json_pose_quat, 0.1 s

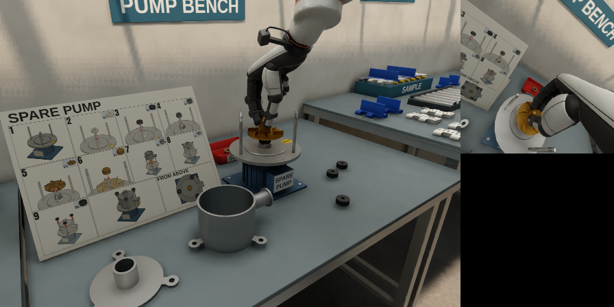R 639 96 190, -1 0 -100, 94 -35 -1, 14, tips 25 50 175, 33 81 176, 9 88 177, -15 61 79, -31 60 72. Base. Camera 215 708 426, 61 -68 -41, -75 -66 -1
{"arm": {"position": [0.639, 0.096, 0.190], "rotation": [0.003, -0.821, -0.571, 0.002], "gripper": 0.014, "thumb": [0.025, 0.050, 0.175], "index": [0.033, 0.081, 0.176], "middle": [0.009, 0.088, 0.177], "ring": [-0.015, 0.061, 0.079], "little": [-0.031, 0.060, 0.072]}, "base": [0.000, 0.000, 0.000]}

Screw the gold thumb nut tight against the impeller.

{"arm": {"position": [0.640, 0.092, 0.191], "rotation": [-0.002, -0.872, -0.490, 0.004], "gripper": 0.000, "thumb": [0.026, 0.061, 0.172], "index": [0.033, 0.079, 0.175], "middle": [0.009, 0.081, 0.174], "little": [-0.030, 0.059, 0.073]}, "base": [0.000, 0.000, -0.001]}
